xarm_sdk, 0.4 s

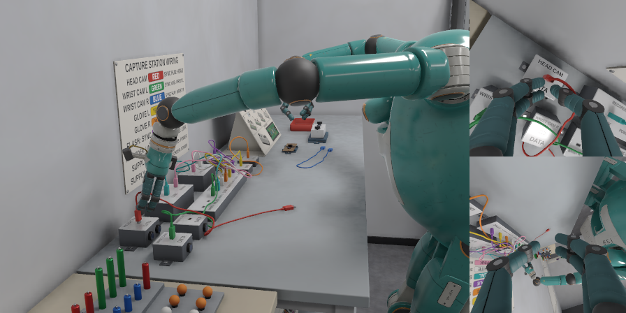R 415 -308 1005, -12 74 -67, -97 7 25, 23, tips 0 -21 145, 12 19 147, -12 19 147. L 698 332 895, 37 0 -93, 46 -87 18, 7, tips 0 12 143, 12 -12 145, -12 -12 145. Base. Camera 201 1359 1275, 25 -94 -24, -97 -25 -3
right.set_servo_cartesian([414.6, -308.2, 1004.9, 159.8, 44.7, -108.4])
right.set_gripper_position(153)
right.move_thumb(0.0, -20.6, 145.5)
right.move_index(11.5, 19.3, 146.8)
right.move_middle(-11.5, 19.2, 146.7)
left.set_servo_cartesian([698.0, 332.2, 894.9, 169.0, -18.5, 31.2])
left.set_gripper_position(50)
left.move_thumb(0.0, 12.3, 143.5)
left.move_index(11.5, -12.3, 145.3)
left.move_middle(-11.5, -12.2, 145.5)
base.move(0.0, 0.0, 0.0)

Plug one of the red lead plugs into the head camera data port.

right.set_servo_cartesian([414.7, -308.3, 1004.6, 159.8, 44.7, -108.5])
right.set_gripper_position(152)
right.move_thumb(0.0, -19.9, 144.8)
right.move_index(11.5, 19.1, 146.8)
right.move_middle(-11.5, 19.5, 146.8)
left.set_servo_cartesian([707.9, 331.4, 895.3, 170.0, -16.3, 31.2])
left.set_gripper_position(82)
left.move_thumb(0.0, 15.2, 145.7)
left.move_index(11.5, -14.2, 146.3)
left.move_middle(-11.5, -14.1, 146.5)
base.move(0.0, -0.1, 0.0)
